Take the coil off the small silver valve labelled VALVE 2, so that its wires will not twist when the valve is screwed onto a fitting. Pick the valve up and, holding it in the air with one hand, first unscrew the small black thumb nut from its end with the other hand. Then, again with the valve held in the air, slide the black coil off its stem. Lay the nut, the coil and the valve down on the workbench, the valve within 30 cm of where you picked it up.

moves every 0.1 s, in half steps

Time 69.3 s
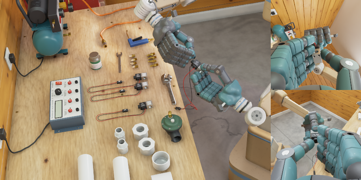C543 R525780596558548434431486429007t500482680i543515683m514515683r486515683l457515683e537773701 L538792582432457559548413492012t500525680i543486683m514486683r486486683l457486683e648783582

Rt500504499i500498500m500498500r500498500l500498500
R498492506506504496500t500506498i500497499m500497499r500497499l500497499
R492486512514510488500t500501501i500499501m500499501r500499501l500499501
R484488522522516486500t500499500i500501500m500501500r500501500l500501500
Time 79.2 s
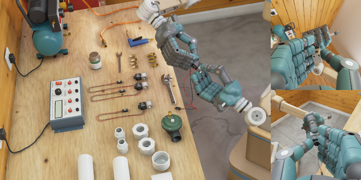C543 R527782593558549435425500433011t500481680i543517683m514517683r486517683l457517683e538775699 L538792581432457559548413492012t500524679i543486683m514486683r486486683l457486683e648783582

R504496500492494510500t500503499i500499499m500499499r500499499l500499499 Lt500477491i500510496m500512495l500510496
R504498502490494508500 Lt500474489i500512495m500514494r500516492l500512495
R504498502490494508500i500499500m500499500r500499500l500499500 Lt500477492i500510496m500512495r500515493l500510496
R504498502492494506500i500499500m500499500l500499500
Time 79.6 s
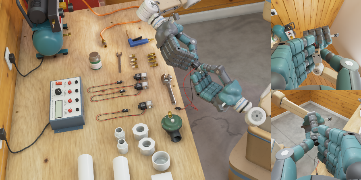C543 R527782593558548435429490430009t500482679i543516683m514516683r486516683l457516683e538775700 L538792581432457559548413492012t500524679i543486683m514486683r486486683l457486683e648783582

R504496500494496506500
R502496500494496506500t500502500r500499500
R500494502494496506500
R500492504496496504500t500501500 Lt500477491
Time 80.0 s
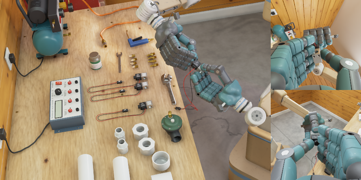C543 R526782594558548434432485428008t500482679i543516683m514516683r486516683l457516683e538775700 L538791581432457559548413492012t500524680i543486683m514486683r486486683l457486683e648783582

R500492506496498504500
R498492506
R498492508498498502500t500502500 L510492504
R496490508
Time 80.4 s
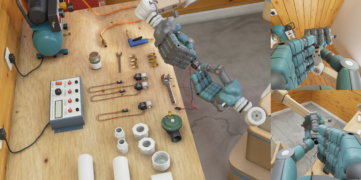C543 R525781595559548434434482427007t500483679i543515683m514515683r486515683l457515683e537774700 L538792582432457559548413492012t500524680i543486683m514486683r486486683l457486683e648783582

R496490506t500502499i500499500m500499500r500499500l500499500
R500492504t500503499i500498500m500498500r500498500l500498500
Rt500498501i500501501m500501501r500501501l500501501
R504496502t500500501i500501500m500501500r500501500l500501500
Ri500498500m500498500r500498500l500498500
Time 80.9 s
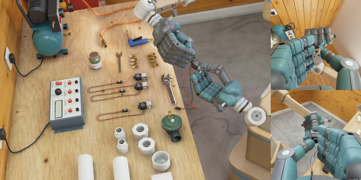C543 R524780596559547434434482427006t500483680i543515683m514515683r486515683l457515683e537773701 L538792581432457559548413492012t500524680i543486683m514486683r486486683l457486683e648783581

R504496500504504498500t500498501i500500501m500500501r500500501l500500501
R506496500518514484500t500497500i500502500m500502500r500502500l500502500
R506496500536528468500t500495500i500505500m500505500r500505500l500505500
R506494498554540454500t500494501i500505500m500505500r500505500l500505500
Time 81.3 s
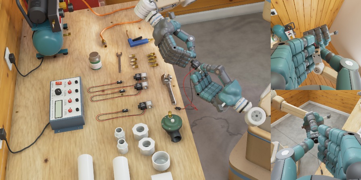C543 R525780595557550435422508437011t500480680i543518683m514518683r486518683l457518683e537773701 L538792581432457559548413492012t500524680i543486683m514486683r486486683l457486683e648783581

R506494498566548444500t500495500i500504500m500504500r500504500l500504500
R506494498570552440500
R504494496570552438500t500498500
R504494496570552440500
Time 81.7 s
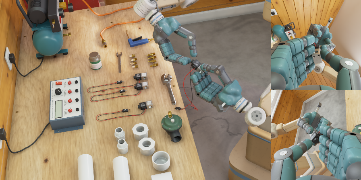C543 R525780595558557442425565489018t500477680i543520684m514520684r486520684l457520684e536772696 L538792581432457559548413492012t500524680i543486683m514486683r486486683l457486683e648783581

R504496496570552440500
R502496498570552440500
R504496498570552440500
R502496498570552440500
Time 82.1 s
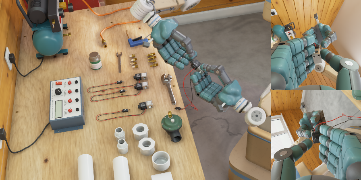C543 R525780594563558449469579552018t500477680i543520684m514520684r486520684l457520684e535770688 L538792581432457559548413492012t500524680i543486683m514486683r486486683l457486683e648783581

R502498498570552440500
R504500496570552440500
R504500498570552440500
R504500498570552440500
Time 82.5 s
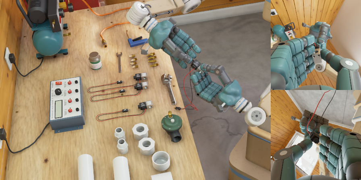C543 R524780593570554453528541587018t500477680i543520684m514520684r486520684l457520684e535769682 L538792581432457559548413492012t500524680i543486683m514486683r486486683l457486683e648783582

R506502498570552442500
R506502500564548446500
R506500500552540454500
R508500498530522474500
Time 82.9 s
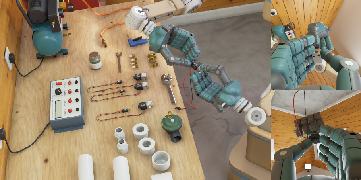C543 R525781593573547451561486578018t500477680i543520684m514520684r486520684l457520684e535770681 L538792581432457559548413492012t500524680i543486683m514486683r486486683l457486683e648783582

R510502496
R510500496
R510498496
hold
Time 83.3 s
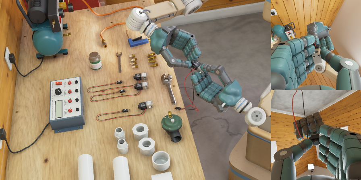C543 R526782592573548452561484578018t500477680i543520684m514520684r486520684l457520684e536771681 L538792581432457559548413492012t500524680i543486683m514486683r486486683l457486683e648783581

R506498502500500500500
hold
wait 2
Ri500497500m500497500r500497500l500497500
Ri500495500m500495500r500495500l500495500
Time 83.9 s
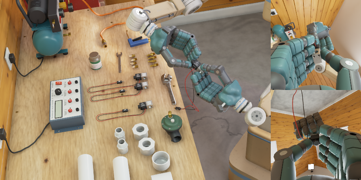C543 R526782592574547452561484577018t500477680i543520683m514520683r486520683l457520683e536771681 L538792581432457559548413492012t500524680i543486683m514486683r486486683l457486683e648783581

Ri500495500m500495500r500495500l500495500
Ri500495500m500499500r500495500l500495500
Rt500505498i500499499m500499499r500499499l500499499
Ri500499499m500499499r500499499l500499499
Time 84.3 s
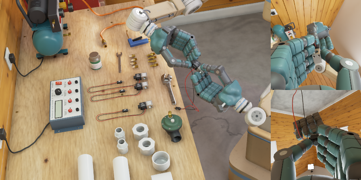C543 R526782592574547452561484578013t500476680i543515683m514515683r486515683l457515683e536771681 L538792581432457559548413492012t500524680i543486683m514486683r486486683l457486683e648783581

R504496500498500502500
R506496500494496506500t500504499
R506496500490492510500
R506494500482488514500
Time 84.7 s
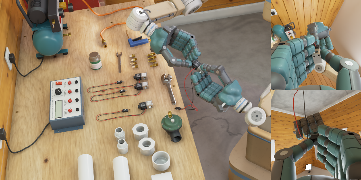C543 R526782592573548452559490580010t500480679i543515683m514515683r486515683l457515683e536771681 L538792581432457559548413492012t500524680i543486683m514486683r486486683l457486683e648783581

R506494500478484520500 Lt500473488i500512495m500513494r500516492l500512495
R506496500476482522500t500502500 Lt500469486i500514494m500515493r500518491l500514494
R506496500476482522500 Lt500466484i500515494m500517493r500519491l500515494
R506496500476482520500
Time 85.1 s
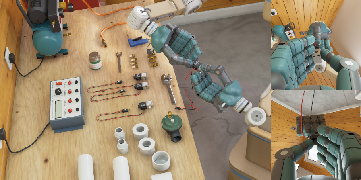C543 R526782592572551453548513587009t500480679i543515683m514515683r486515683l457515683e536771681 L538792581432457559548413492012t500524679i543486683m514486683r486486683l457486683e648783581

R506496500478484518500t500503500i500499500m500499500r500499500l500499500
R506496500486490512500t500503499
Rt500503499i500498500m500498500r500498500l500498500
Rt500504499
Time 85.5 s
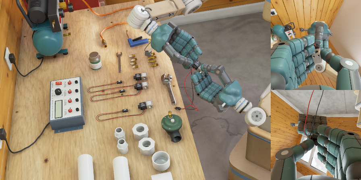C543 R526782592571552453539526588007t500482679i543515683m514515683r486515683l457515683e536771681 L538792581432457559548413492012t500524679i543486683m514486683r486486683l457486683e648783581

Rt500505498i500498499m500498499r500498499l500498499
R508496500496498502500t500506498i500497499m500497499r500497499l500497499
R508496500482488516500 L508490506
R508494502466474530500t500506498
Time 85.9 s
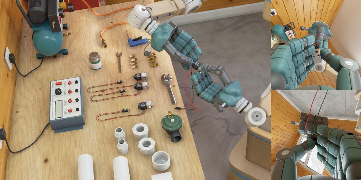C543 R526782592570554452531537587004t500484678i543514683m514514683r486514683l457514683e536771681 L538792581432457559548413492012t500524679i543486683m514486683r486486683l457486683e648783581

R508494502452462544500t500506498i500497499m500497499r500497499l500497499
R510494502440456552500
R510496502436452556500t500507498
R508496502436452558500i500496499m500496499r500496499l500496499
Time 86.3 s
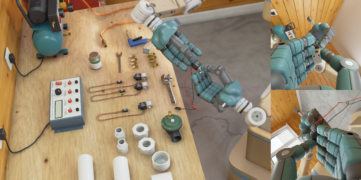C543 R527781592565558450482575564003t500485678i543514683m514514683r486514683l457514683e536771684 L538792581432457559548413493012t500524679i543486683m514486683r486486683l457486683e648783581

R506498502436452556500t500507498
R506498500434452556500t500508497
R508498502434452556500m500496498
R508498502434452556500r500496498
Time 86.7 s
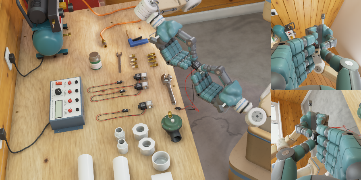C543 R527781593559558444435575510002t500485678i543513683m514513683r486513683l457513683e536772690 L538792581432457559548413492012t500524679i543486683m514486683r486486683l457486683e648783581

R508498502434452556500
R506500502434452556500t500505499m500496499r500497499
R506500502434452556500
R506500502436454556500t500507498r500497499
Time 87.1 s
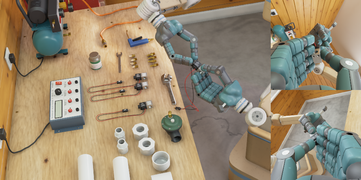C543 R527782593557553438418533453002t500484678i543513683m514513683r486513683l457513683e537774697 L538792581431457559548413492012t500524679i543486683m514486683r486486683l457486683e648783581

R506502500440458552500
R504500500450464542500t500509497i500496499m500496499r500496499l500496499
R504498500472480524500
R506498498t500506498r500497499l500497499
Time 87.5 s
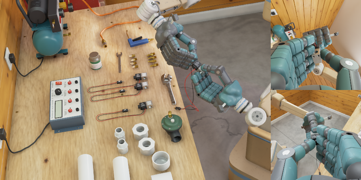C543 R527782593558549435427496432001t500486678i543512683m514512683r486512683l457512683e538775699 L538792581432457559548413492012t500524679i543486683m514486683r486486683l457486683e648783581

hold
R506496498500500500500
Ri500497499m500497499
hold
Rt500504498i500498499m500498499r500498499l500498499
Rt500501500i500499500m500499500r500499500l500499500
Rt500499500i500501500m500501500r500501500l500501500
Rt500499500i500502500m500502500r500502500l500502500
Rt500498500i500502500m500502500r500502500l500502500 Lm500517492r500520490
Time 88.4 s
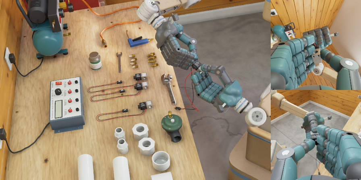C543 R527782593558549435427496432004t500484678i543514683m514514683r486514683l457514683e538775699 L538792581432457559548413492012t500524679i543486683m514486683r486486683l457486683e648783581

Rt500497500i500503500m500503500r500503500l500503500
Rt500496500i500504500m500504500r500504500l500504500
Rt500496500m500505500r500505500
Rt500499500
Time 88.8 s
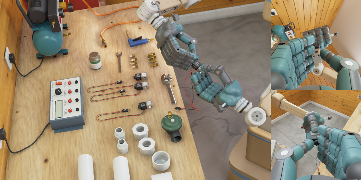C543 R527782593558549435427496432010t500481678i543517683m514517683r486517683l457517683e538775699 L538792581432457559548413492012t500524679i543486683m514486683r486486683l457486683e648783581

Rm500502500r500502500 Lt500470486m500516493r500519491l500514494
R504496500504504496500m500501500r500501500 Lt500474489i500512495m500514494r500517492l500512495
R502494502520514484500m500499500r500499500 Lt500473489i500513495l500513495
R500492504536526470500 Lt500476490i500511495m500513494r500516492l500511495
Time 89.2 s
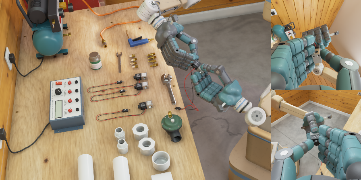C543 R527782593558550435424504435012t500481678i543518683m514518683r486518683l457518683e538775699 L538792581432457559548413492012t500524679i543486683m514486683r486486683l457486683e648783581

R500490502552540456500 Lt500477491
R502490502564548446500 Lt500478492i500511496m500512495r500515493l500510496
R502492500568550442500
R502492498568550440500t500499500i500502500m500502500r500502500l500502500
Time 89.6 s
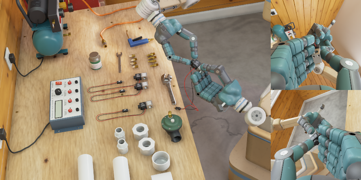C543 R526781594557556440420556477011t500481678i543518683m514518683r486518683l457518683e536773695 L538792582432457559548413492012t500524679i543486683m514486683r486486683l457486683e648783582

R502494498568550440500t500497501
R502494498568550442500
R502496500568550442500t500497502
R502496500568552442500i500501501m500501501r500501501
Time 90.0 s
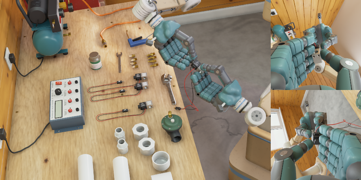C543 R526781593562559448456581539015t500479679i543520683m514520683r486520683l457520683e535771688 L538792581432457559548413492012t500524679i543486683m514486683r486486683l457486683e648783582

R502496498568552442500t500498501l500501501
R500498498568550442500
R500498500568550442500
R502498500568550444500t500499500
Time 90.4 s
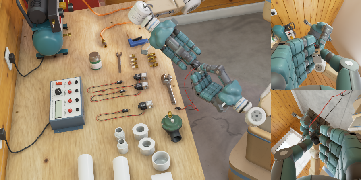C543 R525781593568555452513555583018t500477680i543521684m514521684r486521684l457521684e535770682 L538792581432457559548413492012t500524679i543486683m514486683r486486683l457486683e648783582

R504498500568550444500
R504500502566550442500
R502500502566550442500
R502500502568550442500
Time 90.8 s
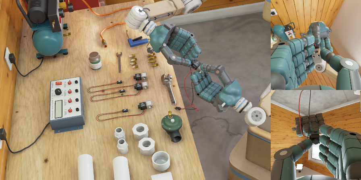C543 R525781593573548452557494582018t500477680i543521684m514521684r486521684l457521684e535770681 L538792581432457559548413492012t500524679i543486683m514486683r486486683l457486683e648783582

R504500502568550442500
R504500504568552442500
R504498506568552442500
R506498504566550442500
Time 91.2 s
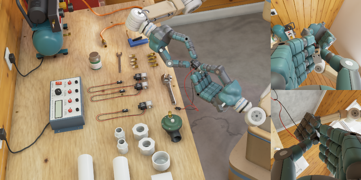C543 R525782593573542447565433536018t500476680i543521684m514521684r486521684l457521684e536772685 L538792581432457559548413492012t500524679i543486683m514486683r486486683l457486683e648783582

R506498504566550440500
R506498504568550440500
R508496504568550442500
R508496504568550442500
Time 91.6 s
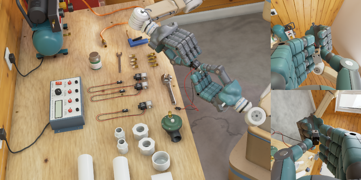C543 R525782593569539440529408474018t500476680i543521684m514521684r486521684l457521684e538775692 L538792581432457559548413492012t500524679i543486683m514486683r486486683l457486683e648783582

R508496504566550440500
R508496502564550442500
R506496502562546446500
R506494502552538454500
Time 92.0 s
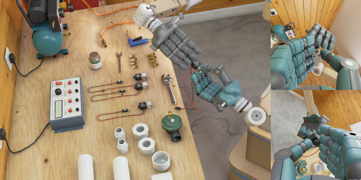C543 R526782594563542435475432431019t500476680i543521684m514521684r486521684l457521684e538776698 L538792582432457559548413492012t500524679i543486683m514486683r486486683l457486683e648783581

R508496498528522474500
R510500496
hold
Lt500475490r500516492l500511495
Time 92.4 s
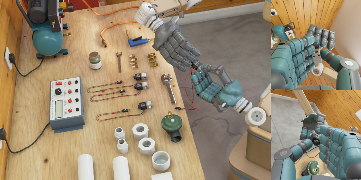C543 R527783593561543434460445427018t500477680i543521684m514521684r486521684l457521684e539776699 L538792581432457559548413492012t500524679i543486683m514486683r486486683l457486683e648783581

R506496500 Lt500472488i500513495m500514494r500518492l500513495
Lt500468485i500515494m500516493r500519491l500515494
Rt500502501i500496500m500496500r500496500l500496500 Lt500467484m500517492r500520490
Rt500504501i500494500m500494500r500494500l500494500
Ri500494500m500494500r500494500l500494500
